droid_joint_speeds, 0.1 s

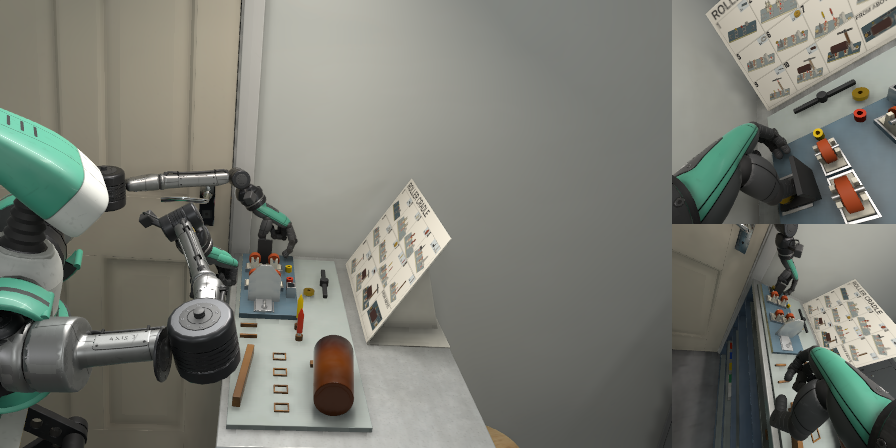R joints 111 19 -80 115 73 -76 54, 405 121 983, 0 0 -100, 71 71 0, 11, tips 18 28 106, 17 66 108, 6 43 74, -9 40 66, -21 39 59. L joints 107 72 -92 67 101 -56 -8, 620 507 908, 0 -10 -100, -100 4 0, 34, tips 18 -24 124, 24 -74 125, 7 -73 125, -10 -40 66, -22 -39 59. Torso joints 169. Base. Camera 260 -1162 1648, 28 89 -35, 96 -26 10

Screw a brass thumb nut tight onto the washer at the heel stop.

[0.00, -0.01, 0.00, -0.01, 0.00, 0.00, -0.01, 0.88, 0.000, 0.000, 0.000, 0.000, 0.000, 0.000, 0.000, 0.000, 0.000, 0.000, 0.000, 0.000, 0.000, 0.000, 0.000, 0.07, 0.18, -0.05, 0.28, -0.50, 0.02, 0.09, 0.60, -0.011, 0.006, -0.003, 0.000, 0.000, 0.000, 0.000, 0.000, 0.000, 0.000, 0.000, 0.000, 0.000, 0.000, 0.000, 0.000, 0.000, 0.000, 0.00]
